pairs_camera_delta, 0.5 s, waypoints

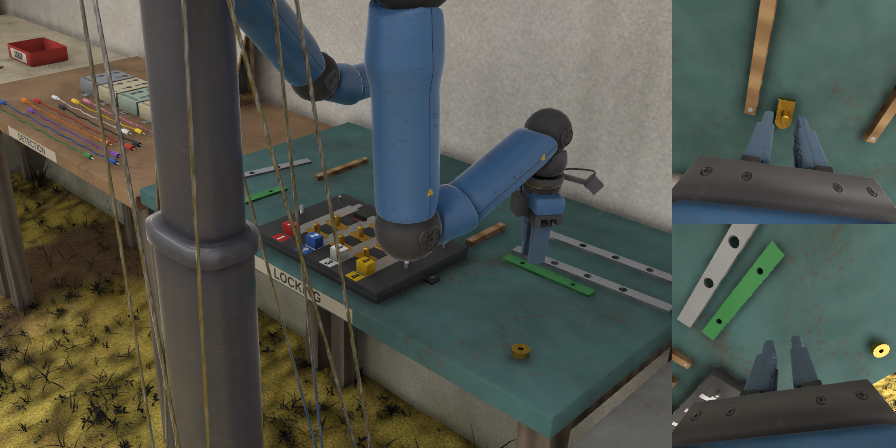R 345 49 1427, 0 90 44, 16 44 -89, 21. L 170 -149 1911, 0 90 44, -74 -30 60, 28. Base. Camera 769, 0 -90 -44

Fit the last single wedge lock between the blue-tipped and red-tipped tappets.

R: position x=+0 y=+0 z=+0 rotation rx=+0.1 ry=-0.7 rz=-0.4 | L: position x=-1 y=+21 z=+10 rotation rx=+0.1 ry=-0.3 rz=-0.6 | base forward=+0 left=-1 turn_left=+0.0
